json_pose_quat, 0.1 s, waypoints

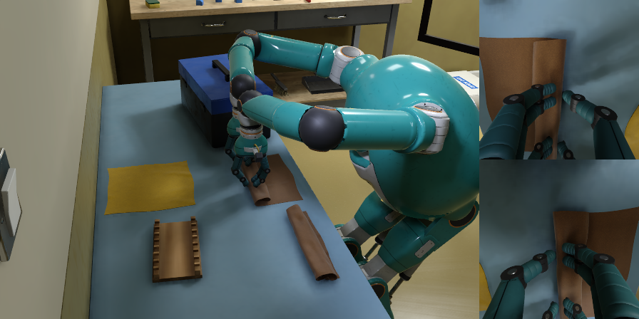R 473 -70 31, 0 0 -100, -100 1 0, 9, tips 0 -14 145, 12 12 146, -12 12 146. L 476 47 32, 0 0 -100, 100 -1 0, 9, tips 0 14 146, 12 -12 146, -12 -11 146. Base. Camera 745 1181 788, -18 -84 -51, -98 21 0
{"right": {"position": [0.473, -0.070, 0.031], "rotation": [0.002, -0.704, 0.711, -0.001], "gripper": 0.009, "thumb": [0.000, -0.014, 0.145], "index": [0.012, 0.012, 0.146], "middle": [-0.012, 0.012, 0.146]}, "left": {"position": [0.476, 0.047, 0.032], "rotation": [0.003, 0.709, 0.705, 0.000], "gripper": 0.009, "thumb": [0.000, 0.014, 0.146], "index": [0.012, -0.012, 0.146], "middle": [-0.012, -0.011, 0.146]}, "base": [0.000, 0.000, 0.000]}

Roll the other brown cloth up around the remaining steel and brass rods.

{"right": {"position": [0.463, -0.070, 0.028], "rotation": [0.001, -0.703, 0.711, -0.001], "gripper": 0.011, "thumb": [0.000, -0.015, 0.146], "index": [0.012, 0.013, 0.147], "middle": [-0.012, 0.013, 0.147]}, "left": {"position": [0.461, 0.047, 0.028], "rotation": [0.003, 0.709, 0.706, 0.001], "gripper": 0.010, "thumb": [0.000, 0.015, 0.146], "index": [0.012, -0.014, 0.147], "middle": [-0.012, -0.014, 0.147]}}
